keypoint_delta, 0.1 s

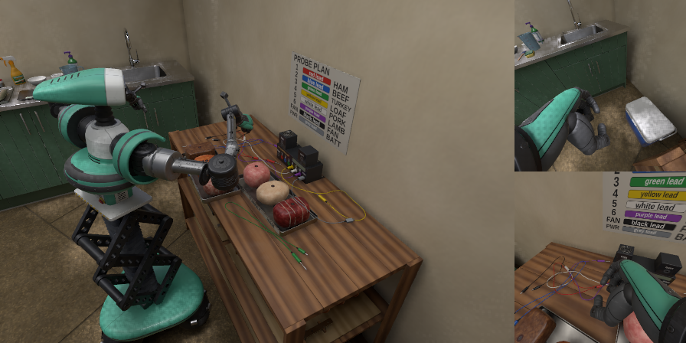R -90 664 1303, -33 81 49, 85 3 52, 11, tips 17 28 106, 17 66 108, 6 44 74, -10 40 66, -21 39 60. L -690 777 1762, 36 92 17, 44 0 -90, 11, tips 17 -28 106, 17 -66 108, 6 -44 74, -10 -40 66, -21 -39 60. Base. Camera 905, 0 57 82, 100 0 0

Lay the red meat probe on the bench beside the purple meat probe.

R498500502497500497505500502t500500500i500500500m500500500r500500500l500500500 L498501502501500499501501499t499500500i500501500m499500500r500500500l500499500 B498496485
